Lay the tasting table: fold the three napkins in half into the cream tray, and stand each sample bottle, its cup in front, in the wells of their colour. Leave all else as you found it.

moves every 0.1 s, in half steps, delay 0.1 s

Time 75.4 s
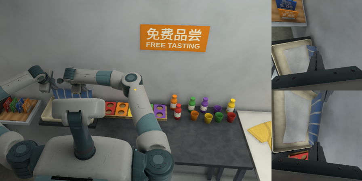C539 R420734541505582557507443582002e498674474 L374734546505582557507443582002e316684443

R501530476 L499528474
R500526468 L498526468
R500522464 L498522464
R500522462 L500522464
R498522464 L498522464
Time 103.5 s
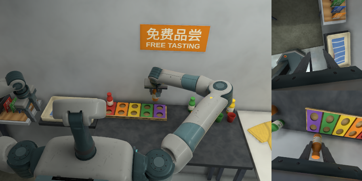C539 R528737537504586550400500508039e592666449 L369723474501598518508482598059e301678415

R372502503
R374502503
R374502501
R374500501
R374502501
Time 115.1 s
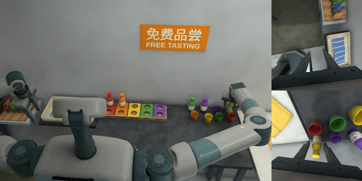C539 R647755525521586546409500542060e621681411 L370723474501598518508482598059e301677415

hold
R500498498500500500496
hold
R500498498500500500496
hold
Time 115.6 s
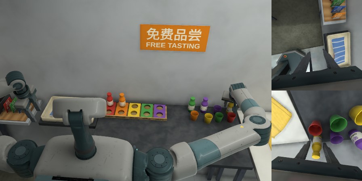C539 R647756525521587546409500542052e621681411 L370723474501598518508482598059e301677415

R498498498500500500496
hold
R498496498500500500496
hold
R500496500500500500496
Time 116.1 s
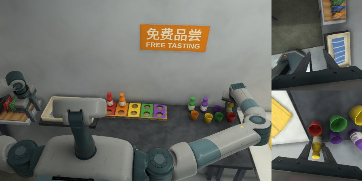C539 R647756525521587546409500542044e621681411 L370723474501598518508482598059e301677415

hold
R500498498500500500496
hold
hold
hold
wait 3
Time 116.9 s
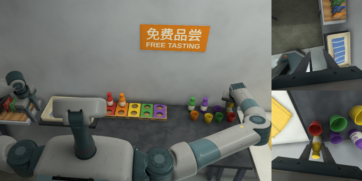C539 R647756525521587546409500542039e621681411 L370723474501598518508482598059e301677415

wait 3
R500492498
R500482496
R500464498
R498442498
R498424498
R498410498
R498402498
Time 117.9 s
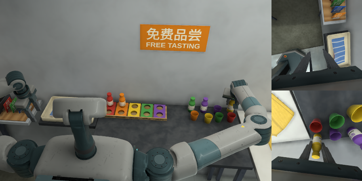C539 R647749525521587545409500542039e621679410 L370723474501598518508482598059e301677415

R496400498
R492400498
R482402499
R460408500500498500500e494462506
R436420502500496500500
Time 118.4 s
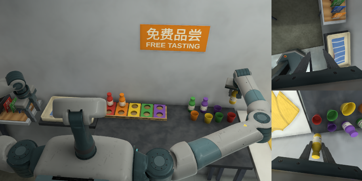C539 R646729525521587546409500542039e621673410 L370723474501598518508482598059e301677415

R408442503500494500500
R388462506500492500500
R376482507500492500500
R370492507500492500500
R368496507500492500500
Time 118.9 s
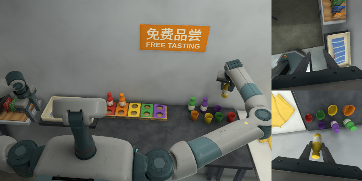C539 R628721526519587546408500538039e620669410 L370723474501598518508482598059e301677415

R366496508500492500500
R366496508500490500500e484484531
R368498505500490500500
R368498507500490502500
R368498505500492502500
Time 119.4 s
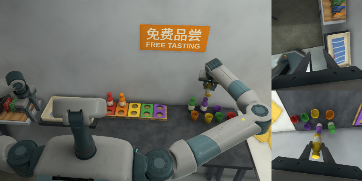C539 R603720528517586548406501533039e617666416 L369723474501598518508482598059e301677415

R368500507500492502500
R368500507500492500500
R368502507500492500500e463480558
R368502507500492500500
R368506507500490500500
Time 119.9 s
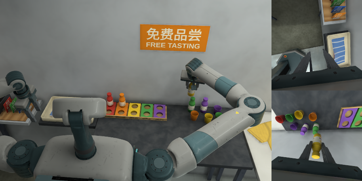C539 R581721530515586548404500529039e613665423 L369723474501598518508482598059e301677415

R368510507500490500500
R370514509500490500500
R370516509500490502500
R370518509500490502500e442492569
R370520509500490502500
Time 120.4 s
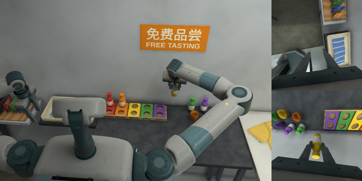C539 R556723532512586549403501523039e604662435 L369723474501598518508482598059e301677415

R370522509500490500500
R372522509500490500500
R372522509500490500500
R372522509500490502500
R372522509500490502500
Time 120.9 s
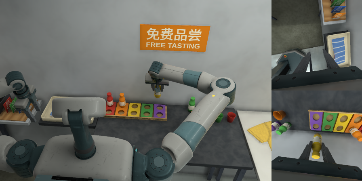C539 R531728534509587549401501517039e592661448 L369723474501598518508482598059e301677415

R372524509500490502500e414504565
R374530509500490500500
R380536509502490500500
R406542507
R434548504
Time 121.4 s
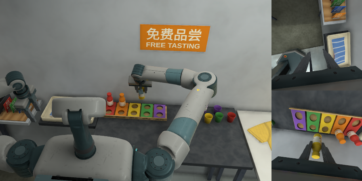C539 R507733536506587549401500510039e576662460 L369723474501598518508482598059e301677415

R464552500
R484554499500498502500
R494550498
R498546498
R500534498
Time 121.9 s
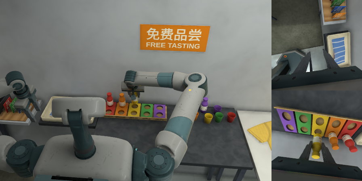C539 R498743537504587550400500508039e570668465 L369723474501598518508482598059e301677415

R502526496
hold
hold
R502500498
hold
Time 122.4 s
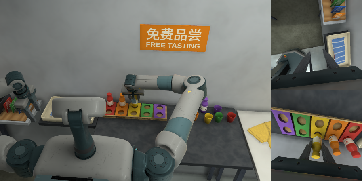C539 R498748537504587550400500508039e570671465 L369723474501598518508482598059e301677415

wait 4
R504496498
hold
hold
R502500498
hold
R502506496
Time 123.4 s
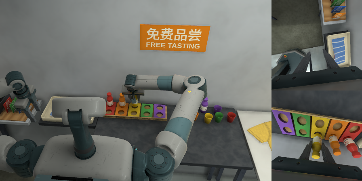C539 R498748537504587550400500508039e570671465 L369723474501598518508482598059e301677415

R502510496
R502514496
R502516498
R502518498
R502518498
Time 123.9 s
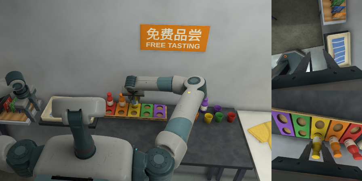C539 R498751537504587550400500508039e570673466 L369723474501598518508482598059e301677415

R502514498
R502510498
hold
hold
hold
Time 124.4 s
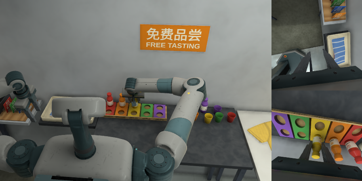C539 R498754537504587550400500508039e570675466 L369723474501598518508482598059e301677415

hold
R502500498500500500521
hold
hold
hold
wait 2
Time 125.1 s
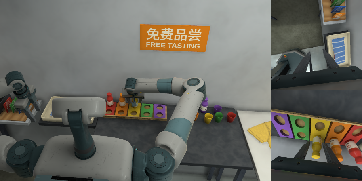C539 R498754537504587550400500508060e570675466 L369723474501598518508482598059e301677415

R502490494
R499482488
R499464478
R498450470
R498438464
R498432460
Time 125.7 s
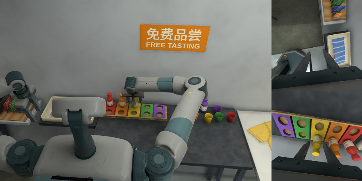C539 R498748533504587550400500508060e571671465 L369723474501598518508482598059e301677415

R500432458
R504432460
R518434459e521454479
R534438460
R566450464
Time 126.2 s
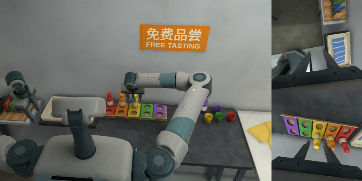C539 R499735526504586550400500508060e575663461 L369723474502598518508482598059e301677415

R595466471
R615480478
R627492483
R631498485
R631500487
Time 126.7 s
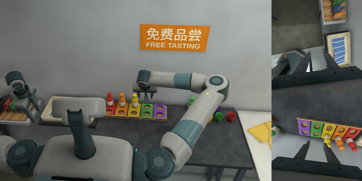C539 R517731522504587550400500508060e588661452 L369723474502598518508482598059e301677415

R631500487e583512417
R631500487
R631498487
R631498487
R631500487
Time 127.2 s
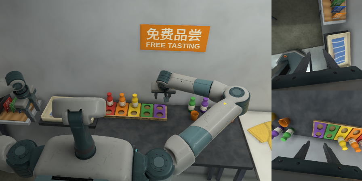C539 R544731520504587550400500508060e607665432 L369723474502598518508482598059e301677415

R631500487
R631500487e551518417
R632500489e546514419
R632502489
R628506491
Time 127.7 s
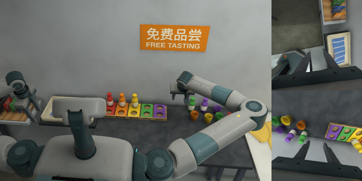C539 R566732518504587550400500508060e616668419 L369723474501598518508482598059e301677415

R612518500
R591532509
R563544520
R540552526
R520556529
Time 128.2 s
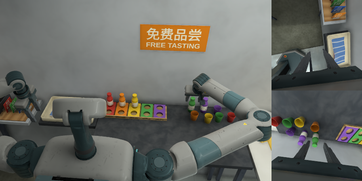C539 R585737520503587550400500508060e621672410 L370723474501598518508482598059e301677415

R510556530
R506556532
R504554532
R503544526
R501532518
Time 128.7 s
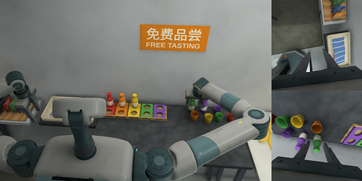C539 R587748526504587549400500508060e619676415 L369723474501598518508482598059e301677415

R499518510
hold
R500502500
hold
hold
R500502500e496492506
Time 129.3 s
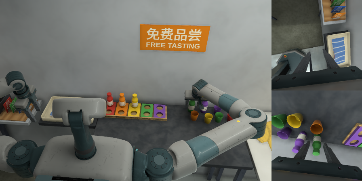C539 R587751528504587550400500508060e618677417 L369723474501598518508482598059e301677415

R500506504e495494510
R500514508
R501520510
R501520510
R500516508
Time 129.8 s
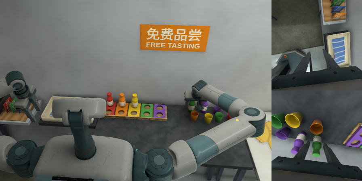C539 R587754529504587550400500508060e617677418 L369723474501598518508482598059e301677415

hold
R500504502
hold
R500500498500500500496
hold
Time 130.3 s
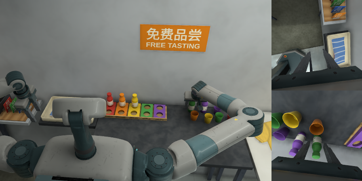C539 R587756530504587550400500508060e617678420 L369723474501598518508482598059e301677415

hold
R500498498500500500496
hold
R500498498502500500496
hold
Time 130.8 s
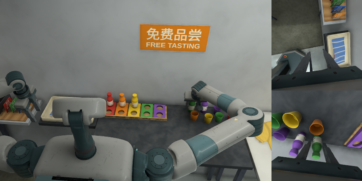C539 R587756530504587550400500508048e617678420 L369723474501598518508482598059e301677415

R500498498500500500496
hold
R500498498500500500496
hold
R500498498500500500496
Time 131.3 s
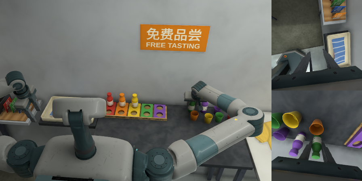C539 R587756530504587550400500508040e617678420 L369723474501598518508482598059e301677415

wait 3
R500498498500500500496
hold
hold
R500492498
R500484498
R500468498
R500454498
R500440498
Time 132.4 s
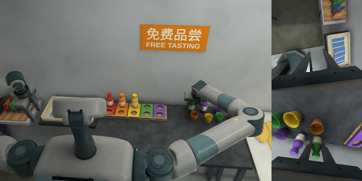C539 R587754530504587550400500508039e617677420 L369723474501598518508482598059e301677415

R498430498
R488426499
R474428499
R444442501
R416458505
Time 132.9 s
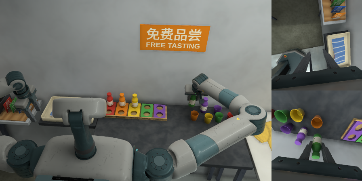C539 R586743530504587550400500508039e617674419 L369723474501598518508482598059e301677415

R394476506e469480552
R382488507e461482562
R378494507e458480564
R378498507
R378500507
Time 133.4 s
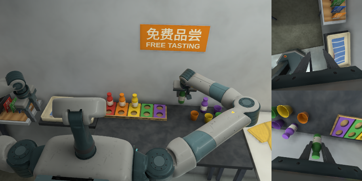C539 R568737532504587550400500508039e612670427 L369723475501598518508482598059e301677415

R376500507
R376500507
R376500507
R376500505e432488572
R378500505
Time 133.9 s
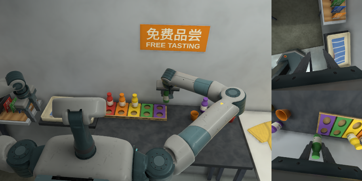C539 R542738533504587550400500508039e599667443 L369723474501598518508482598059e301677415

R380508505
R388518506
R412530503
R442538503
R468540500
